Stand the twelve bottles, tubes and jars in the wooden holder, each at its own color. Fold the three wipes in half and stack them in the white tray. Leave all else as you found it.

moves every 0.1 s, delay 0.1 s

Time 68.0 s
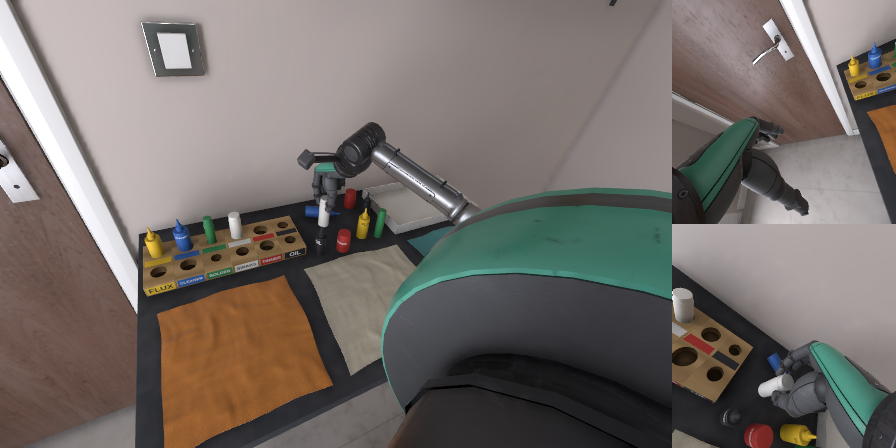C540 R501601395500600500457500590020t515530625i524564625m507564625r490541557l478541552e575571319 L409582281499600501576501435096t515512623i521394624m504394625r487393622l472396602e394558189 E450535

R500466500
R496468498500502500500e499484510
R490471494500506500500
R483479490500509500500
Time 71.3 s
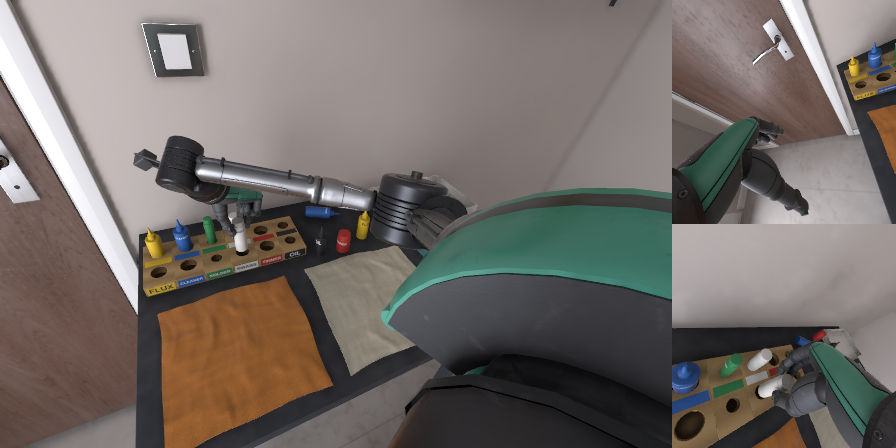C539 R455605369501600500538500592019t515530625i523564625m506564626r490543556l478542551e530563336 L409582281499600501576501435096t515512623i521394624m504394625r487393622l472396602e394558189 E450535

R500505500
R500504500
R500503500
R500504500
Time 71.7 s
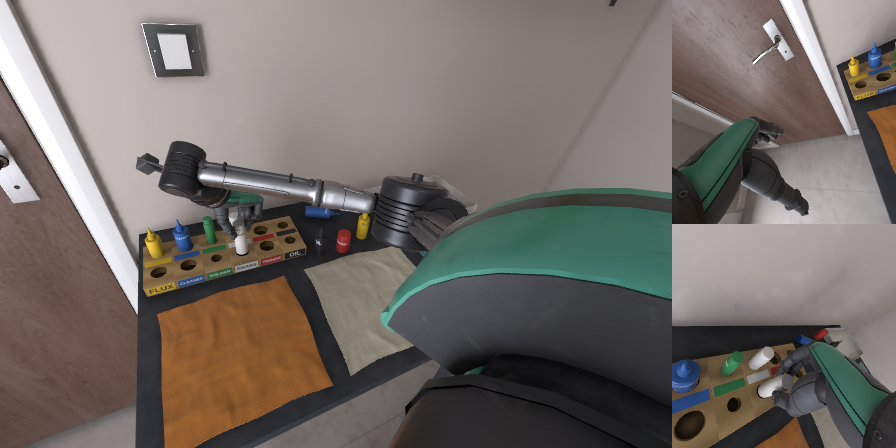C539 R455607369501600500538500593019t515530625i523564625m506564626r490543556l478542551e530564335 L409582281499600501576501435096t515512623i521394624m504394625r487393622l472396602e394558189 E450535

R500505500
R500505500
R500505500
R500506499
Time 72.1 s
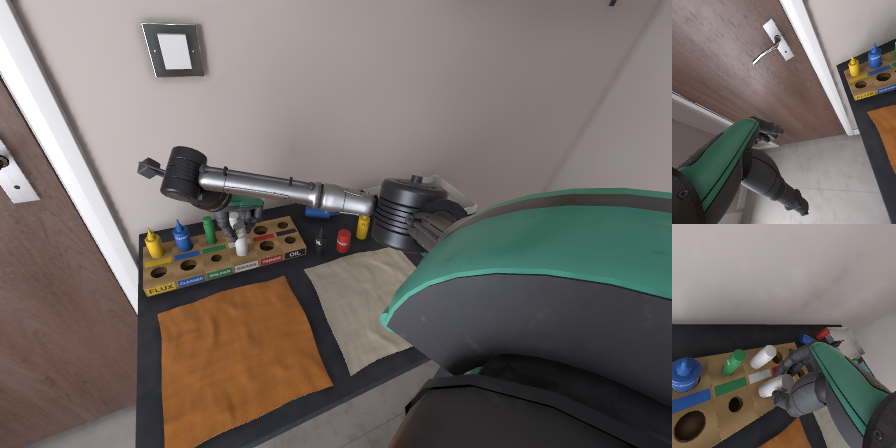C539 R455609369501600500538500592019t515530625i523564625m506564626r490543556l478542551e530565335 L409582281499600501576501435096t515512623i521394624m504394625r487393622l472396602e394558189 E450535

R500506499
R500505500
R500504500t499511497
R500505500
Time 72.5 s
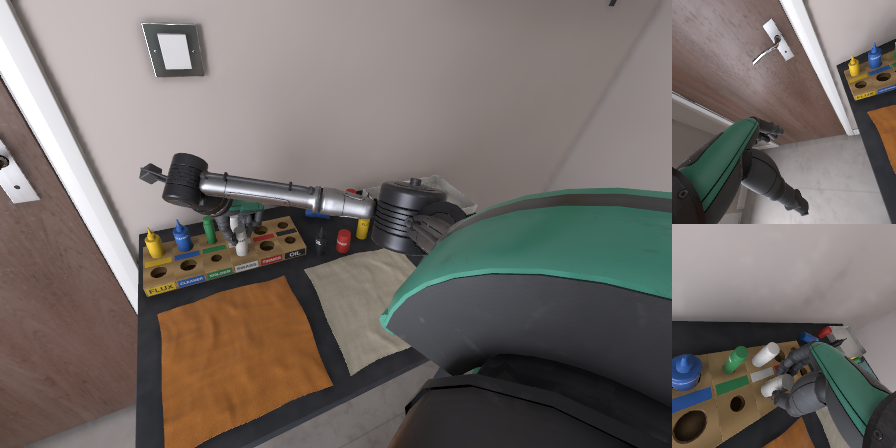C539 R455612369501600500538500592019t515530625i523564625m506564626r490543556l478542551e530566335 L409582281499600501576501435096t515512623i521394624m504394625r487393622l472396602e394558189 E450535

R500505500
R500499500
R501499500
hold
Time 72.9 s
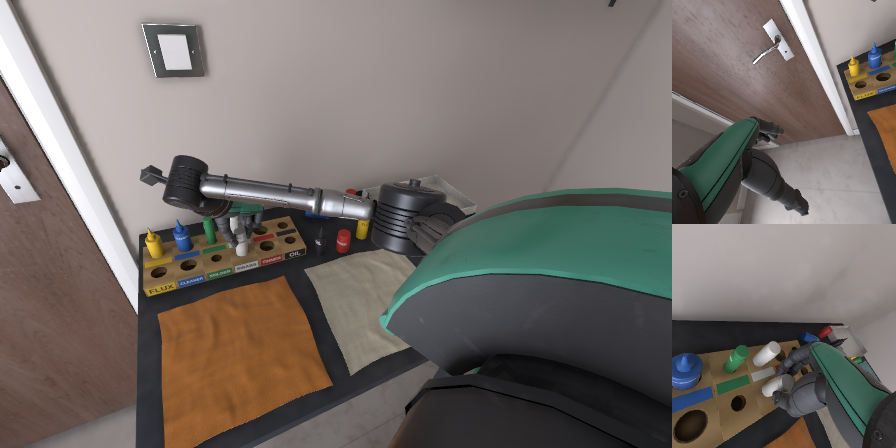C539 R455612369501600500538500593019t514530625i523564625m506564626r490543556l478542551e530566335 L409582281499600501576501435096t515512623i521394624m504394625r487393622l472396602e394558189 E450535

hold
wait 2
R500500500t501510497m500494498
Rt500504499i500498499m500497499
Rt500499500i500501500m500501500
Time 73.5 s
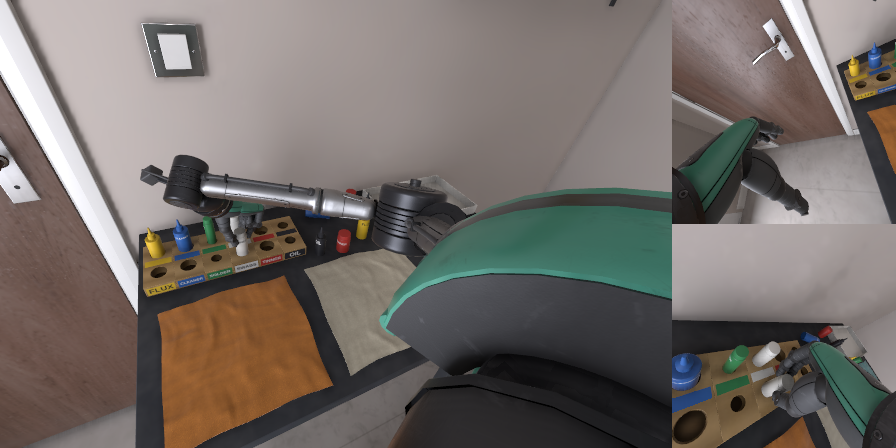C539 R455612369501600500538500592020t514530625i523564625m506564626r490543556l478542551e530566335 L409582281499600501576501435096t515512623i521394624m504394625r487393622l472396602e394558189 E450535

Rt500499500
Rt500499500i500502500m500502500
Rt500498500i500503500m500502500
Rt500495500i500505500m500505500
Rt500493500i500507501m500506500r500499504l500499501
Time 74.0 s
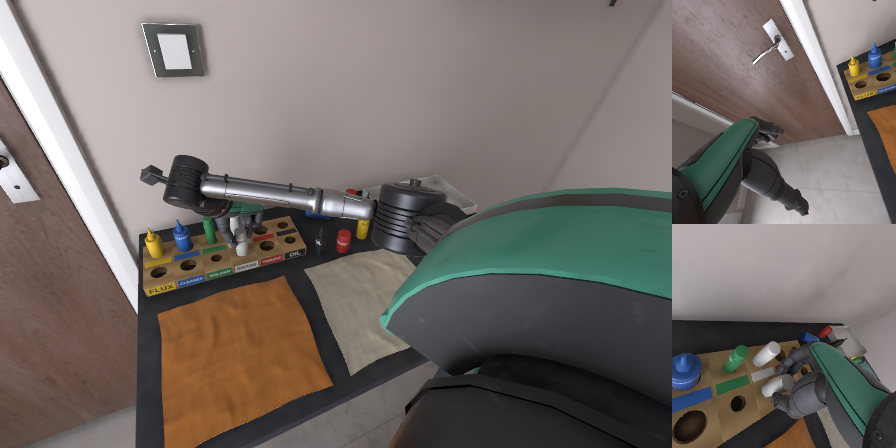C539 R455612369501600500538500592027t514526625i524568625m506568626r490543556l478542551e530566335 L409582281499600501576501435096t515512623i521394624m504394625r487393622l472396602e394558189 E450535

Ri500504501l501498505
Rt501497500i500502500r500498507l500499504
Rl500499503
Rr500501503l501498503
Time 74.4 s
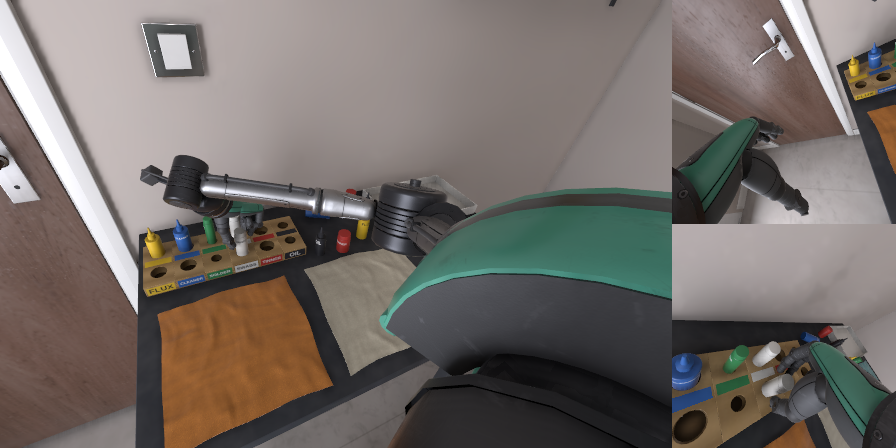C539 R455612369501600500538500592036t515521625i524572625m506572626r490540563l478540555e530566335 L409582281499600501576501435096t515512623i521394624m504394625r487393622l472396602e394558189 E450535

Rr500500502l501499503
Rr500500502
hold
Rl500500501
Rl500500501
Rt500499500i500501500m501501500l500500501
R500496500t500497500i500503500m501503500
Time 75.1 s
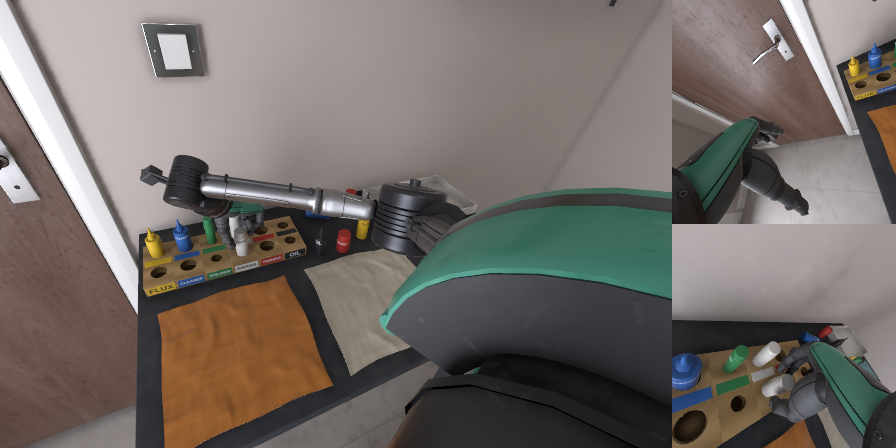C539 R455612369501600500538500592037t515521625i524572625m506573626r490541566l478539559e530566335 L409582281499600501576501435096t515512623i521394624m504394625r487393622l472396602e394558189 E450535

R500491499
R500482499
R500474500
R501469501
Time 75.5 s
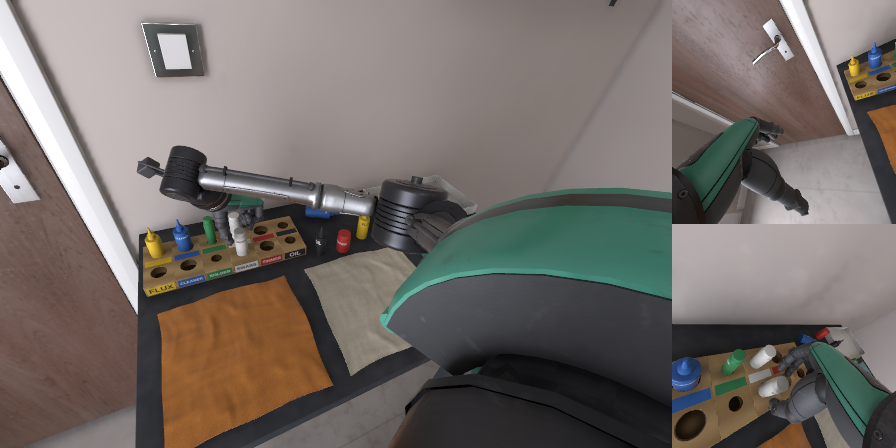C539 R455605369501600500538500592042t515518625i524575625m507575626r490541566l478539559e530564336 L409582281499600501576501435096t515512623i521394624m504394625r487393622l472396602e394558189 E450535

R503468503
R509473509
R517482516500499500500
R523491521
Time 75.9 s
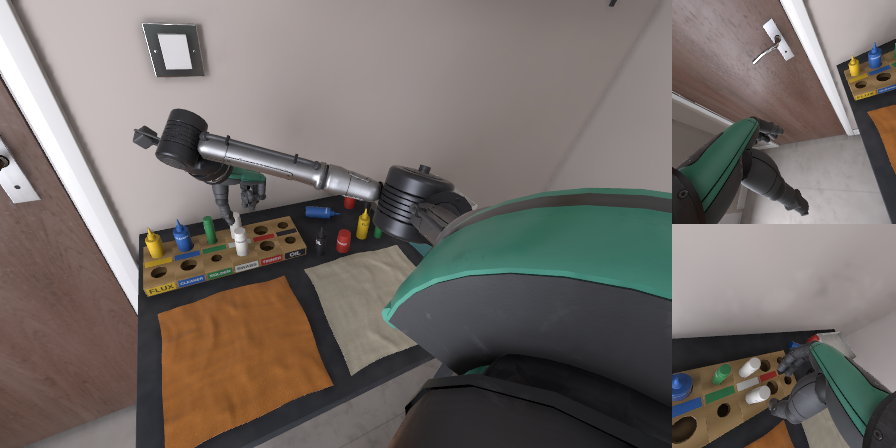C539 R459594373501600500538500593042t515518625i524575625m507575626r490541566l478539559e533560337 L409582281499600501576501435096t515512623i521394624m504394625r487393622l472396602e394558189 E450535

R525497523500499500500
R525499523500499500500e524490502
R525499523500498500500
R525499523
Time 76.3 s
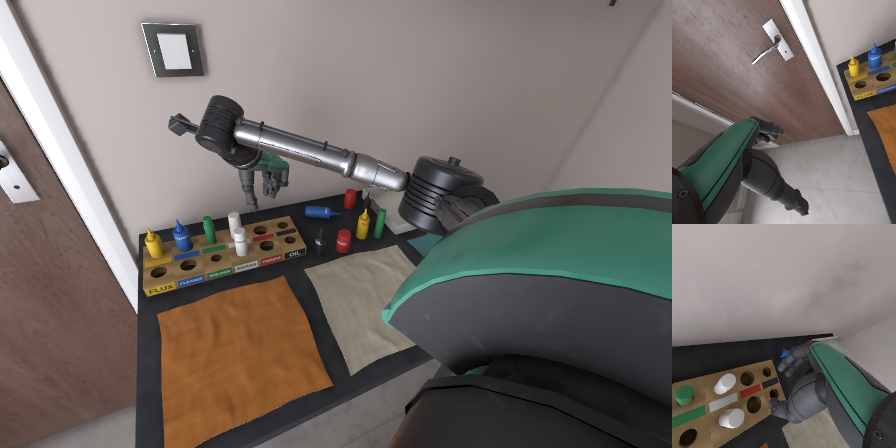C540 R469593383501600500536500593042t515518625i524575625m507575626r490541566l478539559e543556338 L409582281499600501576501435096t515512623i521394624m504394625r487393622l472396602e394558189 E450535

R525500523500499500500
R525500523
R525500524500499500500
R525499524
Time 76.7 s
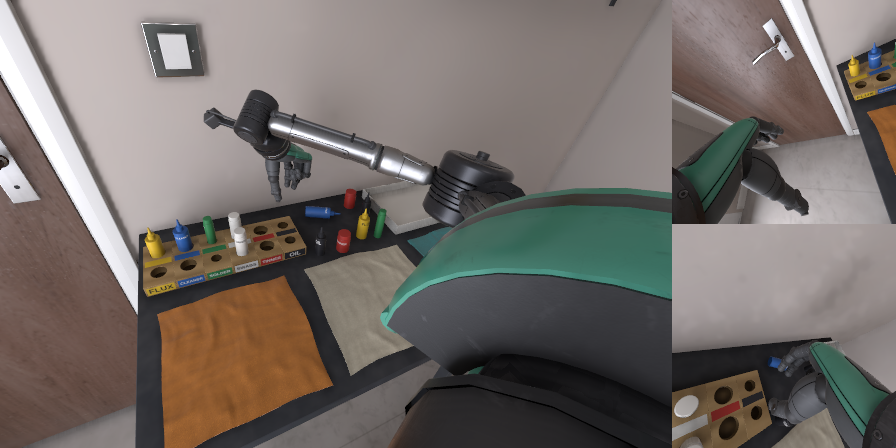C540 R480594392501600500534500594042t515518625i524575625m507575626r490541566l478539559e551554337 L409582281499600501576501435096t515512623i521394624m504394625r487393622l472396602e394558189 E450535

R525499523501499500500
R525499523501499500500
R525499523500498501500
R525499523
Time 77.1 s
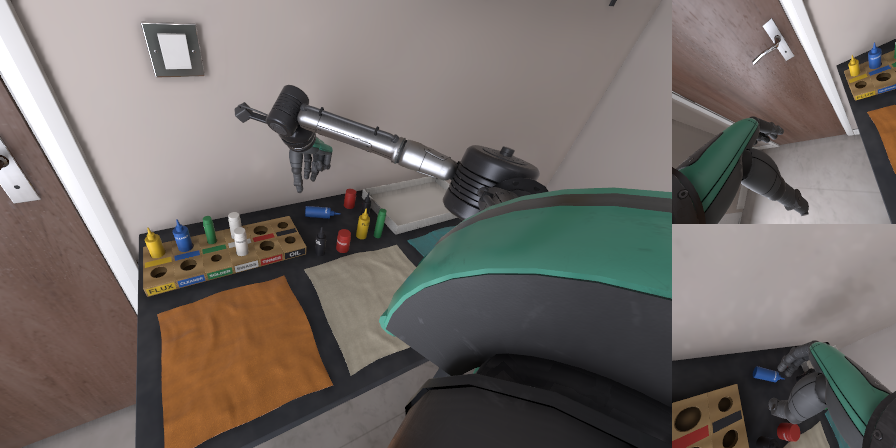C539 R490593402500600500532500595042t515518625i524575625m507575626r490541566l478539559e557551336 L409582281499600501576501435096t515512623i521394624m504394625r487393622l472396602e394558189 E450535

R525500523500499500500
R524500523
R525499523501499500500
R525499523
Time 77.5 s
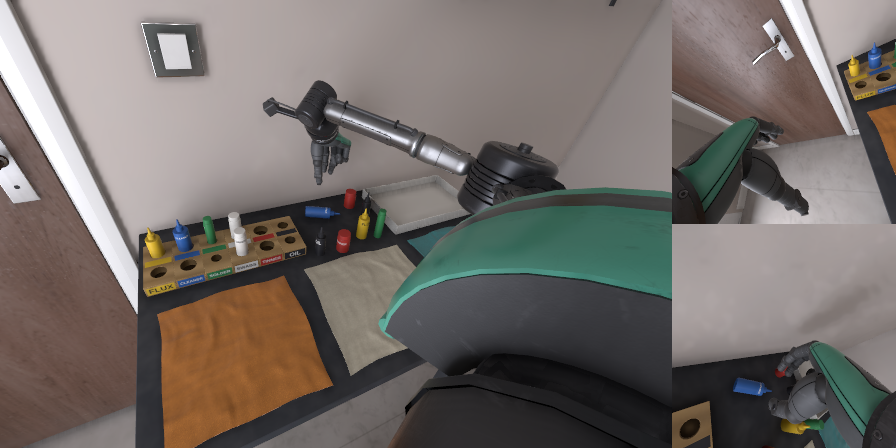C540 R501593412500600500531500595042t515518625i524575625m507575626r490541566l478539559e561549335 L409582281499600501576501435096t515512623i521394624m504394625r487393622l472396602e394558189 E450535

R525499523500499500500
R525500523500498500500
R525500523
R524503522
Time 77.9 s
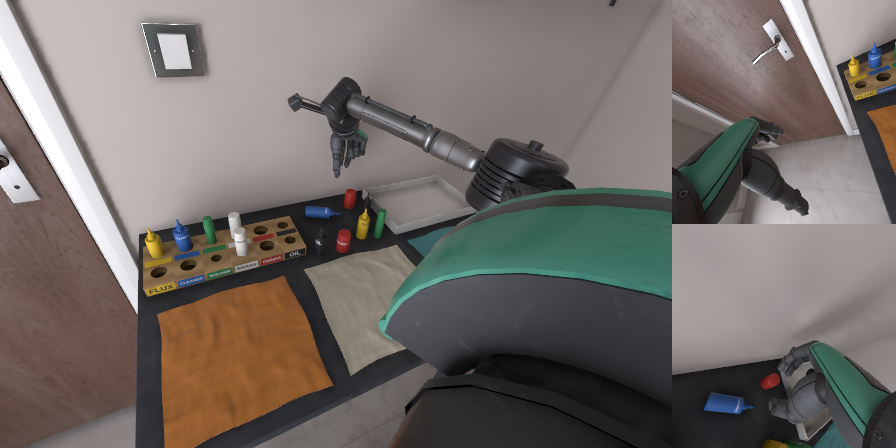C540 R511594422500600500529500596042t515518625i524575625m507575626r490541566l478539559e562548335 L409582281499600501576501435096t515512623i521394624m504394625r487393622l472396602e394558189 E450535

R522506521501499500500e499498501
R517516516e499500500
R510525509
R504531503
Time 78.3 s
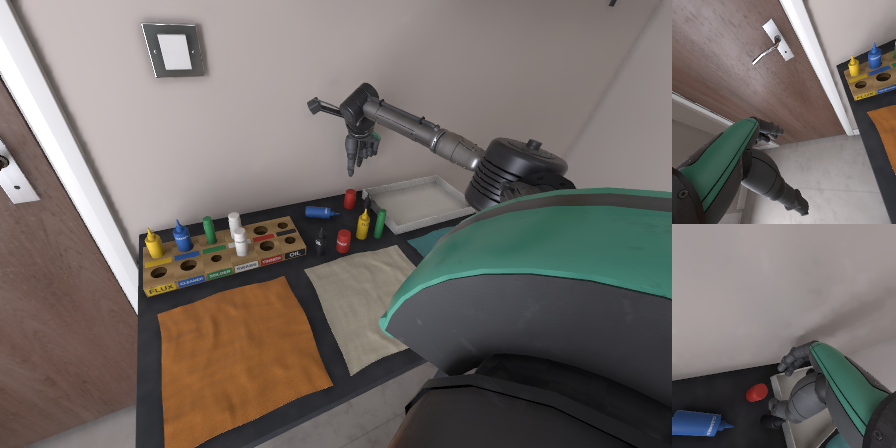C539 R518600429500600500528500596042t515518625i524575625m507575626r490541566l478539559e561549335 L409582281499600501576501435096t515512623i521394624m504394625r487393622l472396602e394558189 E450535

R501531501
R500524500
R500516499
R500507499
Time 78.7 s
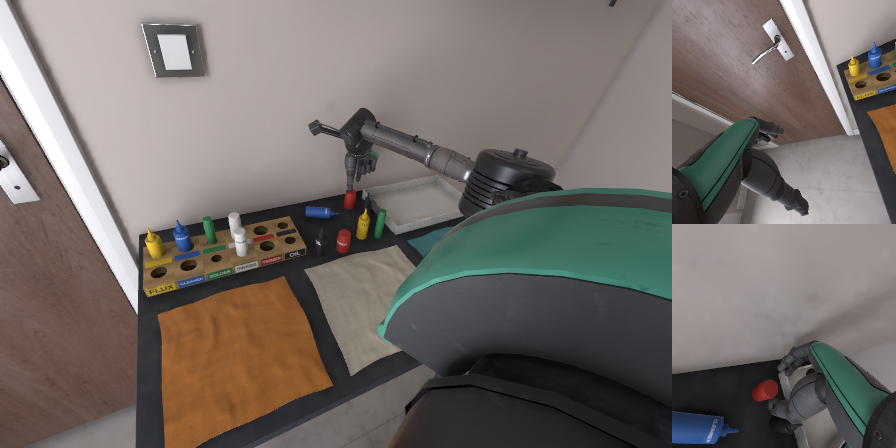C539 R519611429500600500528500596042t515518625i524575625m507575626r490541566l478539559e560552335 L409582281499600501576501435096t515512623i521394624m504394625r487393622l472396602e394558189 E450535

R500502500
hold
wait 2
R499502499
R498506499499500501500
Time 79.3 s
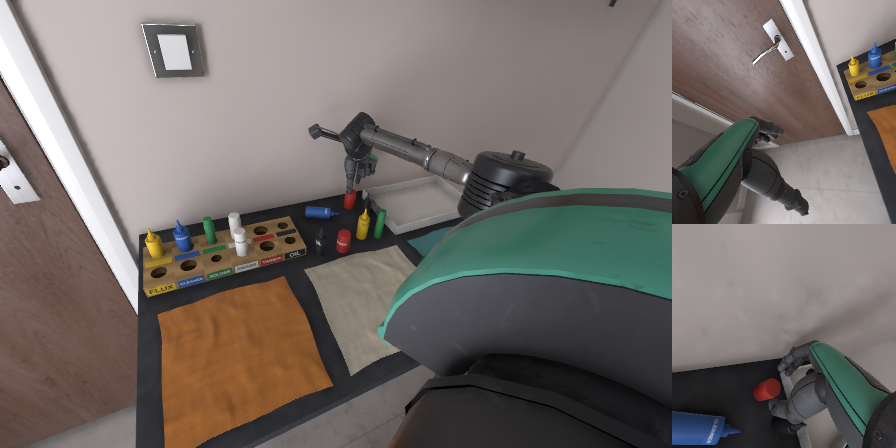C539 R518612429500600500528500596042t515518625i524575625m507575626r490541566l478539559e560552335 L409582281499600501576501435096t515512623i521394624m504394625r487393622l472396602e394558189 E450535

R498510499
R499512500
R500512500
R500509500
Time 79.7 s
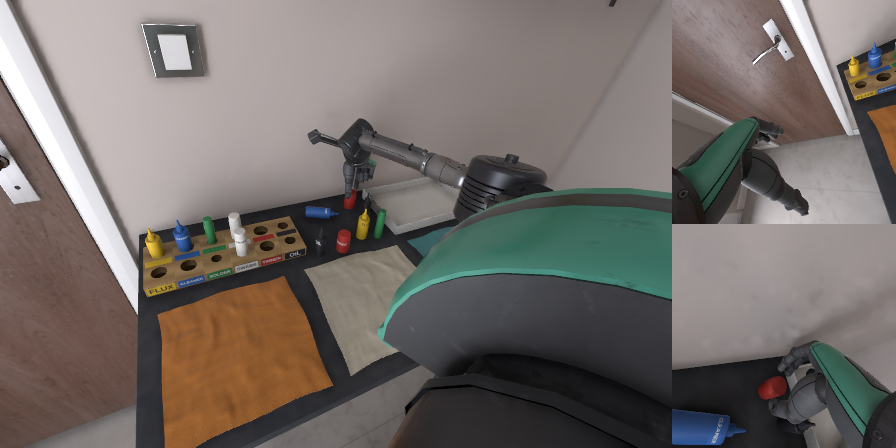C539 R518617429499600499528501596042t515518625i524575625m507575626r490541566l478539559e558554335 L409582281499600501576501435096t515512623i521394624m504394625r487393622l472396602e394558189 E450535

hold
R500501500
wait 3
Rt500507500i500495500m500494500
hold
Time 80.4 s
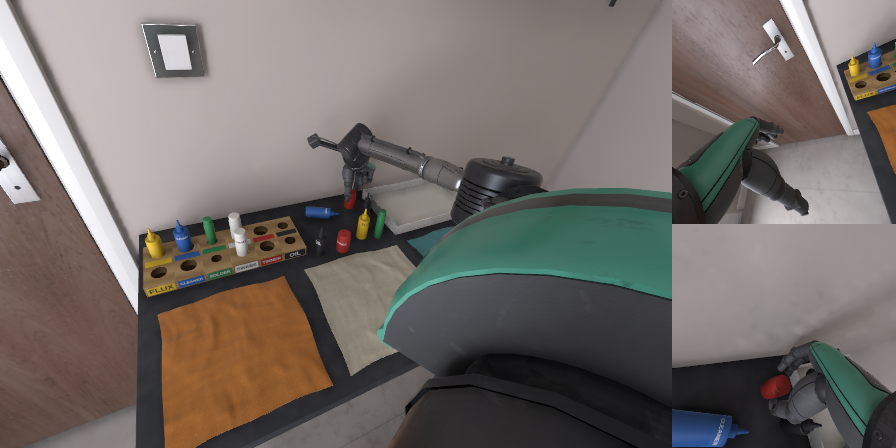C539 R518618429499600499528501596040t515519625i524574625m507574626r490541566l478539559e558555335 L409582281499600501576501435096t515512623i521394624m504394625r487393622l472396602e394558189 E450535

Rt500506500i500495500m500494500
Rt500506500i500495500m500494500
Rt500505500i500495500m500494500
Rt500505499i500495500m500494499
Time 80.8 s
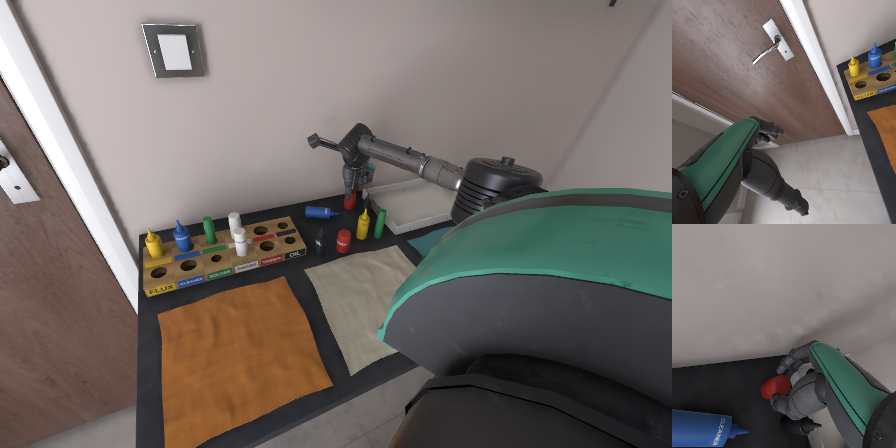C539 R518618429499600499528501596026t515527625i524567625m507567626r490541566l478539559e558555335 L409582281499600501576501435096t515512623i521394624m504394625r487393622l472396602e394558189 E450535

Rt500500499i500495500m500499499
Ri500497500
Rt500507498i500499499m499496498
Rt501513498i499498499m499494499r500500498l501501498
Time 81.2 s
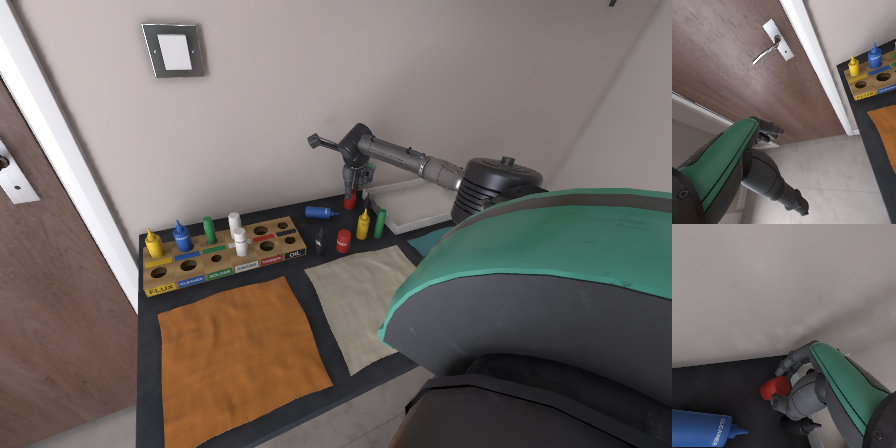C539 R518618429499600499528501596026t515525624i524564626m507567626r490541566l478539559e558555335 L409582281499600501576501435096t515512623i521394624m504394625r487393622l472396602e394558189 E450535

Rt501512498m500494499r500500497
Rt501510498l501501497
Rt500509498i500496499r500500497
Rm500493498r500500497l500500498
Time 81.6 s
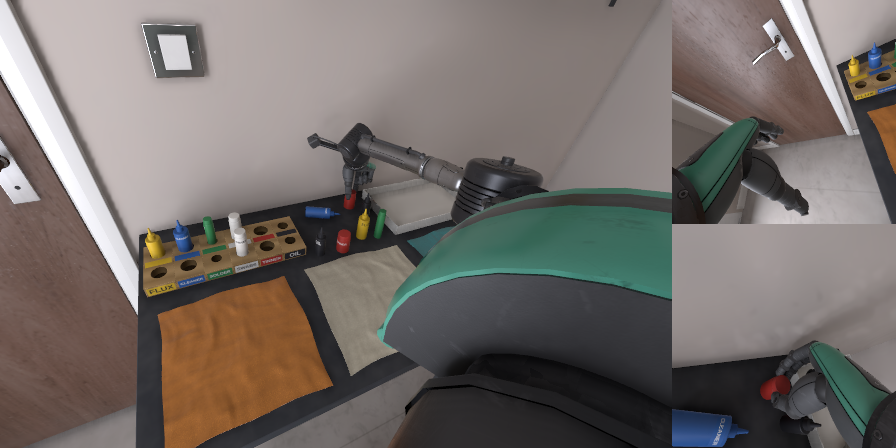C539 R518618429499600499528501596023t515528625i524565625m507566626r490541562l479540556e558555335 L409582281499600501576501435096t515512623i521394624m504394625r487393622l472396602e394558189 E450535

Rl500500498
Rr500500497l500500498
hold
R500498499t500510498r500501497l500501498
R500493499
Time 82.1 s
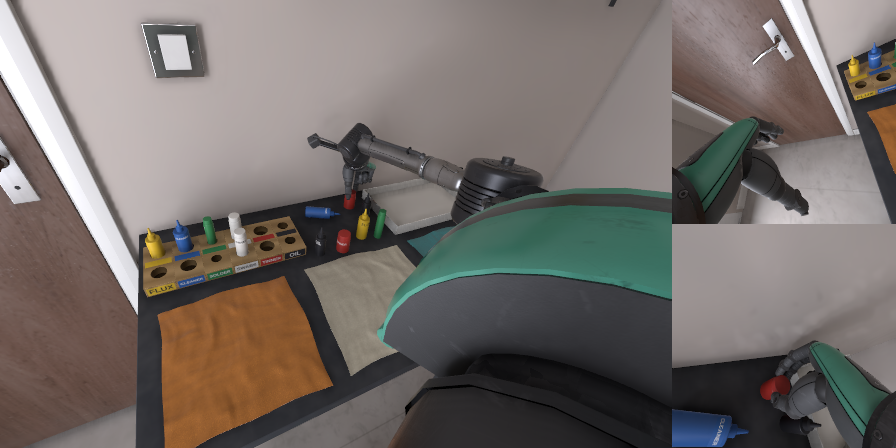C539 R518617429499600499528501596023t515527625i524565625m507566626r490541559l478540553e558555335 L409582281499600501576501435096t515512623i521394624m504394625r487393622l472396602e394558189 E450535

R500485500r500501498l500501498
R500475500m499493497r500501498
R500469500t500511497i499496499l500501499
R499466499r500501499
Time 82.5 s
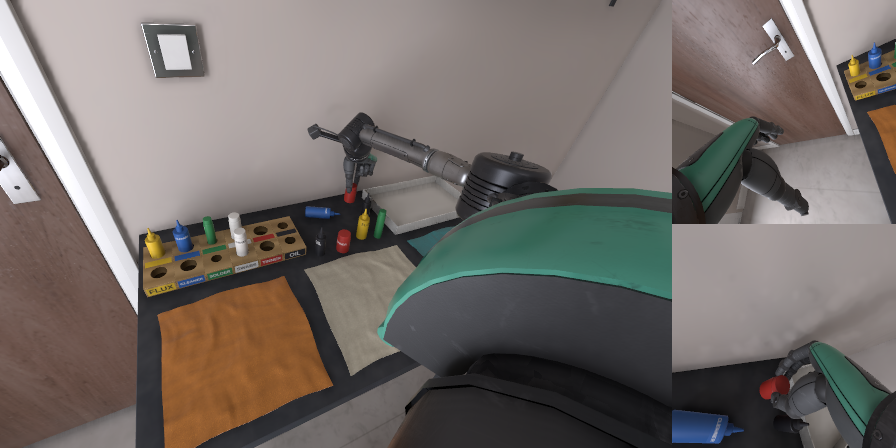C539 R518607429499600500528501596023t515528625i524565625m506566626r490542556l478542551e560552335 L409582281499600501576501435096t515512623i521394624m504394625r487393622l472396602e394558189 E450535

R495468496500498500500
R488472492500497500500
R482481487500496500500
R476491482500494500500
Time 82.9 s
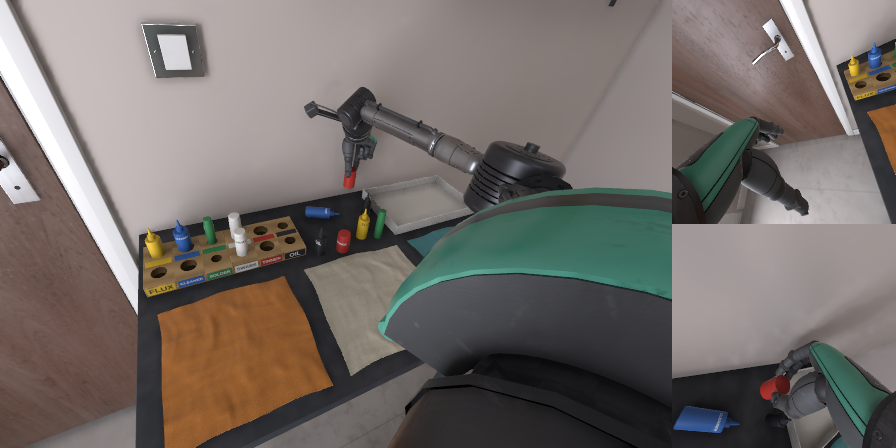C539 R513597426500600500524500597023t515528625i524565625m506566626r490543556l478542551e562549335 L409582281499600501576501435096t515512623i521394624m504394625r487393622l472396602e394558189 E450535

R473497480500493500500
R472499479500493500500
R472500479500493500500e499498501
R472500480500493500500
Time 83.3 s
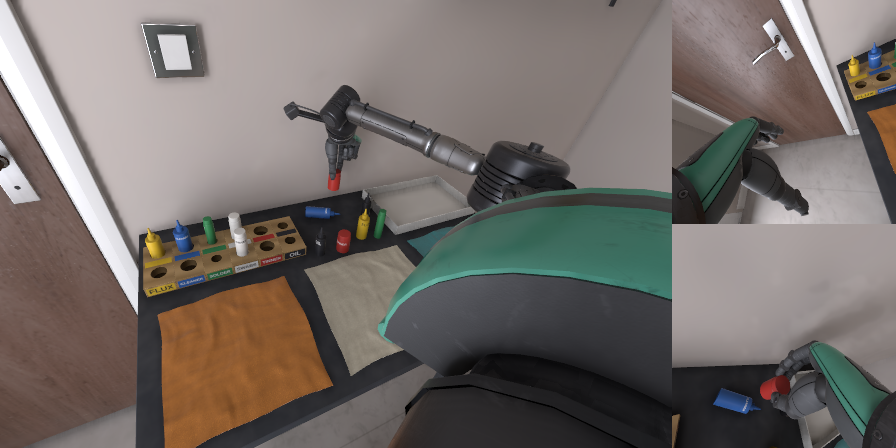C539 R500596416500600501513499599023t515528625i524565625m506566626r490543556l478542551e562549335 L409582281499600501576501435096t515512623i521394624m504394625r487393622l472396602e394558189 E450535

R472499480500493500500
R472500479500493500500
R472500479500493500500
R472500480500493500500
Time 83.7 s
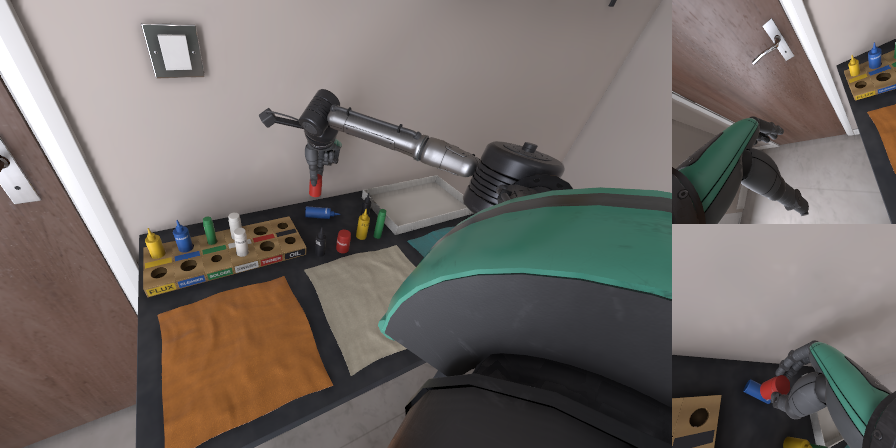C539 R490597409500600501504499600023t515528625i524565625m506566626r490543556l478542551e561550335 L409582281499600501576501435096t515512623i521394624m504394625r487393622l472396602e394558189 E450535

R472499480500493500500
R472499480500494500500
R472500479500494500500
R472500479500493500500t499511498
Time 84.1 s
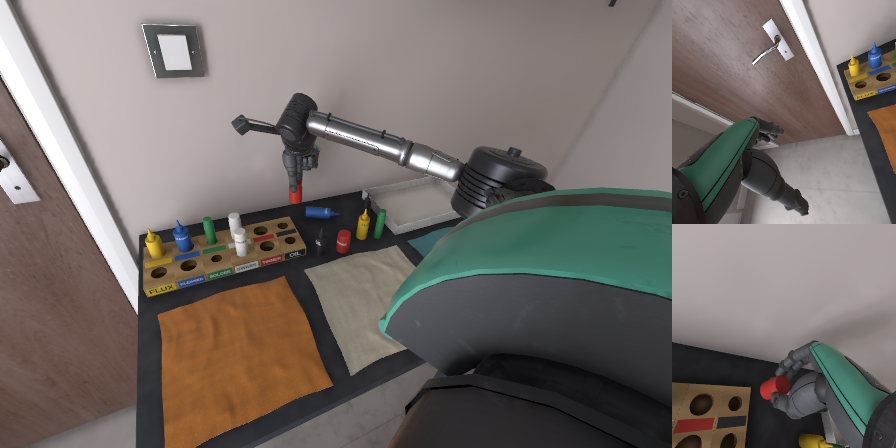C539 R478596400500600501495499600023t515528625i524565625m506566626r490543556l478542551e556552336 L409582281499600501576501435096t515512623i521394624m504394625r487393622l472396602e394558189 E450535

R473500480500493500500
R472500480500493500500
R473503480501493500500e488504502
R475509481501494500500
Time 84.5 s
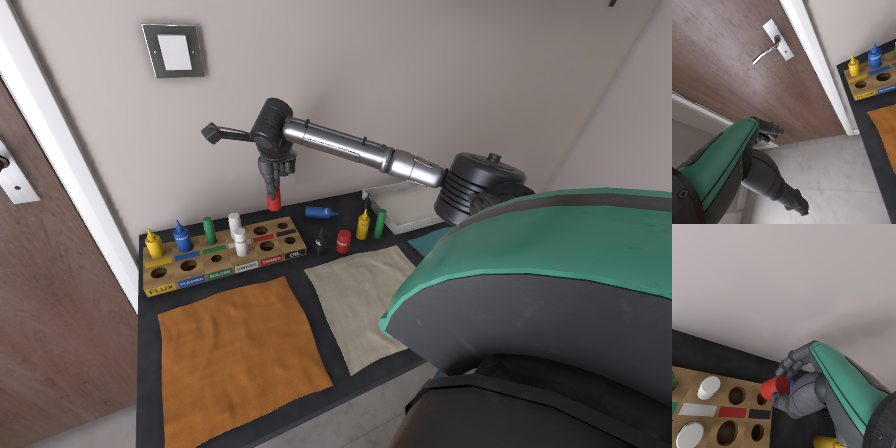C539 R465597391500600502484498599023t515528625i524565625m506566626r490543556l478542551e551555337 L409582281499600501576501435096t515512623i521394624m504394625r487393622l472396602e394558189 E450535

R482517486500496500500
R491526492t500512497i499495499
R497525498500499500500
R500518500
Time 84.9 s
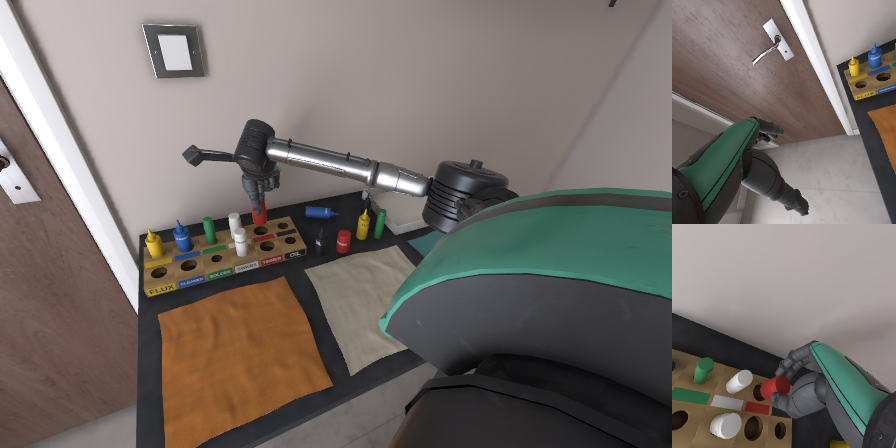C539 R462606388501600502481498598023t515528625i523564625m506566626r490543556l478542551e548558336 L409582281499600501576501435096t515512623i521394624m504394625r487393622l472396602e394558189 E450535

R501510500
hold
hold
hold
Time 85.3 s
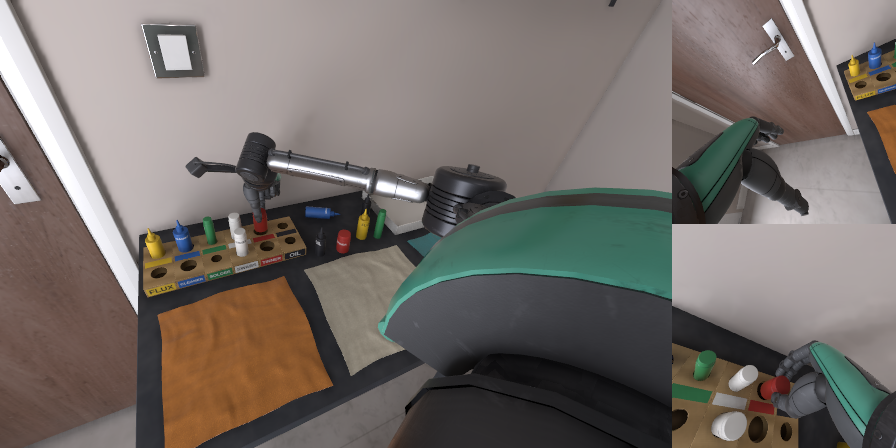C539 R462609388500600502481498598023t515528625i523564625m506566626r490543556l478542551e549559336 L409582281499600501576501435096t515512623i521394624m504394625r487393622l472396602e394558189 E450535

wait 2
R499500500
R498501501498500500500
R498502501
R500503501
R501504500
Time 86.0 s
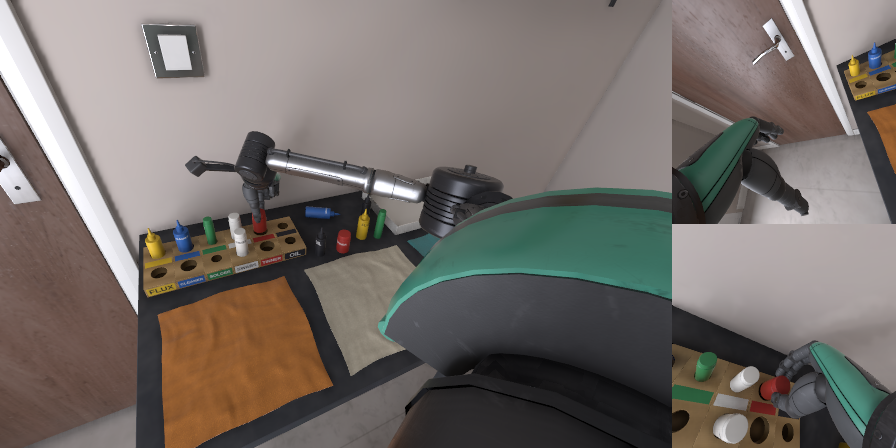C539 R461610388500600500481500598023t515528625i523564625m506566626r490543556l478542551e548560336 L409582281499600501576501435096t515512623i521394624m504394625r487393622l472396602e394558189 E450535

R501504500
R500503500
R500504499
R500505499
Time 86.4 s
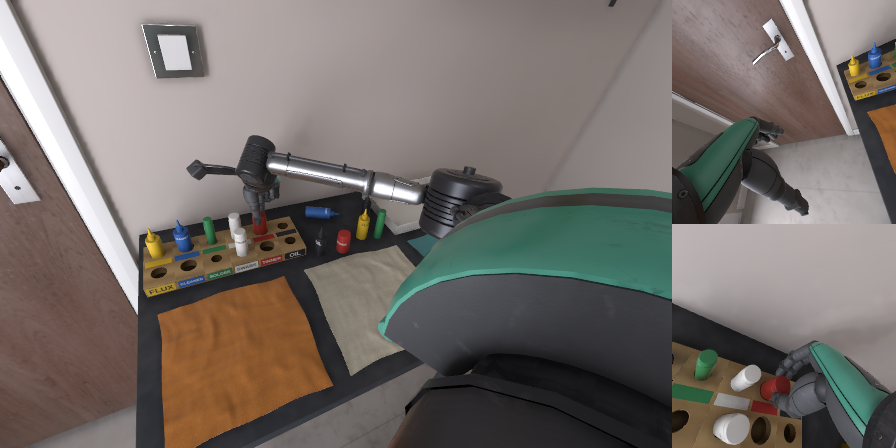C539 R461611388500600500481500598023t515528625i523564625m506566626r490543556l478542551e548560336 L409582281499600501576501435096t515512623i521394624m504394625r487393622l472396602e394558189 E450535

R500506500
R500505500
R500505500
R500505500
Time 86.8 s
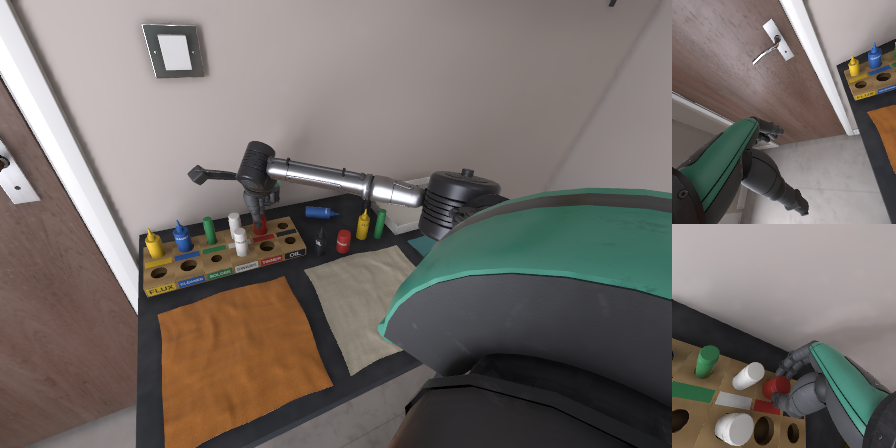C539 R461614388500600500481500598023t515528625i523564625m506566626r490543556l478542551e547561336 L409582281499600501576501435096t515512623i521394624m504394625r487393622l472396602e394558189 E450535

R500505500
R500505500
R500505499
R500499500
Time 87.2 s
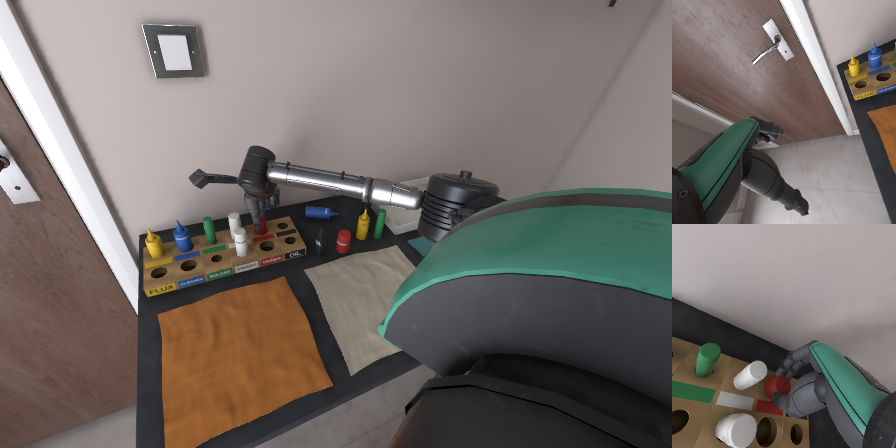C539 R461616389500600501481499598023t514528625i523564625m506566626r490543556l478542551e547562336 L409582281499600501576501435096t515512623i521394624m504394625r487393622l472396602e394558189 E450535

R500499500
hold
hold
hold
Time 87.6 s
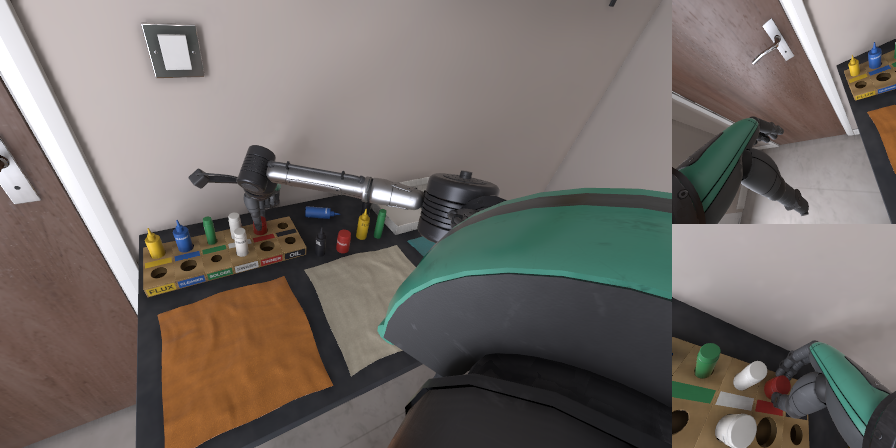C539 R461615388500600500481500598023t514528625i523564625m506566626r490543556l478542551e547561336 L409582281499600501576501435096t515512623i521394624m504394625r487393622l472396602e394558189 E450535

hold
Rt500510497m501495498
Rt500504499i500498499m500498499
R500500499t500499500i500501500m500501500
Rt500499500
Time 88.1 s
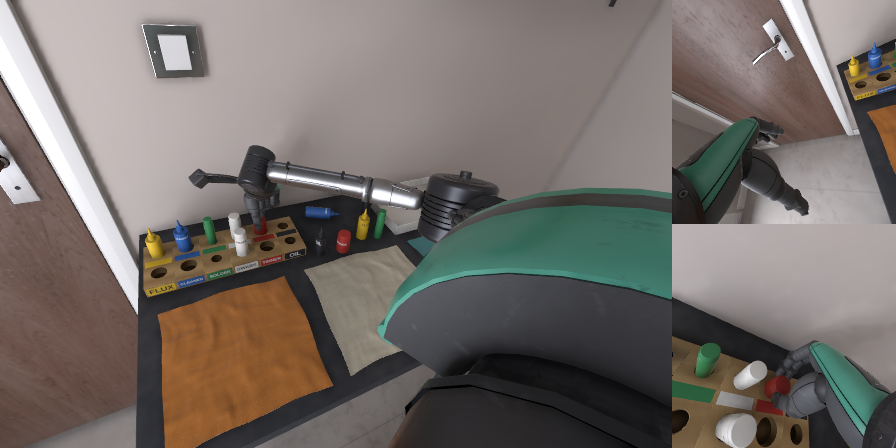C539 R461615388500600500481500598025t514527625i524565625m506567626r490543556l478542551e547562336 L409582281499600501576501435096t515512623i521394624m504394625r487393622l472396602e394558189 E450535

Rt500498500i500502500m500502500
Rt500498500i500503500m500502500
Rt500495500i500505500m500505500r500500501l500500501
Rt501493500i500508500m500507500r500500503l501498503
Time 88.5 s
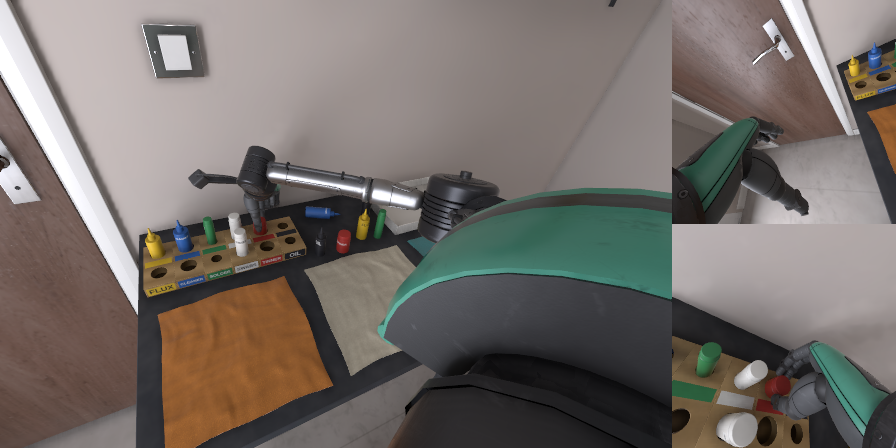C539 R461615388500600500481500598031t514524625i524568625m506570626r490543556l478542551e547562336 L409582281499600501576501435096t515512623i521394624m504394625r487393622l472396602e394558189 E450535

Rt501495500i500506500m500505500r500499503l501497504
Rr500498507l500499504
Rl500499503
Rr500500504
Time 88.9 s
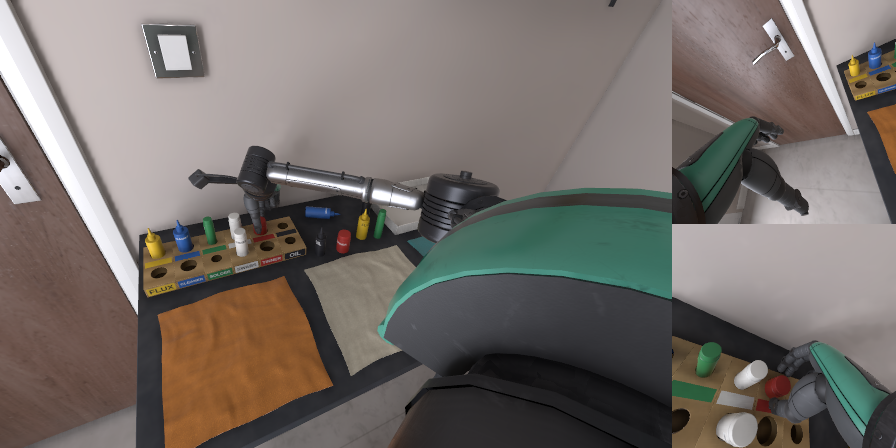C539 R461615388500600500481500598041t515519625i524574625m506575626r490540563l478540556e547562336 L409582281499600501576501435096t515512623i521394624m504394625r487393622l472396602e394558189 E450535

Rr500500502l500500502
Rr500500502l501500502
hold
Rl501500502
hold
R500499500l500500501
R500495500
